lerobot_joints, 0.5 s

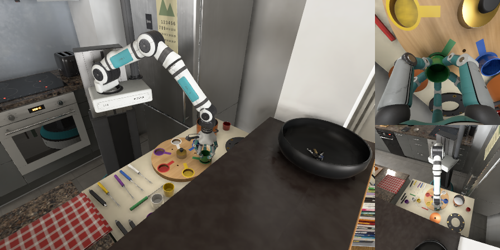R joints -36 55 85 0 40 -77, 544 358 74, 0 -1 -100, -39 92 -1, 46, tips 0 -31 146, 30 -10 146, 18 25 146, -18 25 146, -30 -10 146. Torso joints 772. Base. Camera 1231 -127 809, -73 40 -55, 48 88 0
{"j1.pos": -36.5, "j2.pos": 54.6, "j3.pos": 85.4, "j4.pos": -0.3, "j5.pos": 40.1, "j6.pos": -76.5, "grip.pos": 29, "thumb_x.pos": 0.0, "thumb_y.pos": -30.8, "thumb_z.pos": 145.6, "index_x.pos": 29.8, "index_y.pos": -10.4, "index_z.pos": 146.1, "middle_x.pos": 18.1, "middle_y.pos": 25.1, "middle_z.pos": 146.2, "ring_x.pos": -17.6, "ring_y.pos": 25.3, "ring_z.pos": 145.6, "little_x.pos": -29.6, "little_y.pos": -9.9, "little_z.pos": 145.5, "t1.pos": 772.5, "forward.pos": 0.0, "left.pos": 0.0, "turn_left.pos": 0.0}

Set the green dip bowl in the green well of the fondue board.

{"j1.pos": -36.6, "j2.pos": 55.2, "j3.pos": 85.2, "j4.pos": 0.2, "j5.pos": 39.7, "j6.pos": -76.9, "grip.pos": 19, "thumb_x.pos": 0.0, "thumb_y.pos": -8.8, "thumb_z.pos": 134.3, "index_x.pos": -1.2, "index_y.pos": 3.7, "index_z.pos": 127.0, "middle_x.pos": 0.0, "middle_y.pos": -3.8, "middle_z.pos": 127.2, "ring_x.pos": -0.6, "ring_y.pos": -1.7, "ring_z.pos": 128.5, "little_x.pos": -0.6, "little_y.pos": 3.0, "little_z.pos": 128.5, "t1.pos": 772.5, "forward.pos": 0.0, "left.pos": 0.0, "turn_left.pos": 0.0}
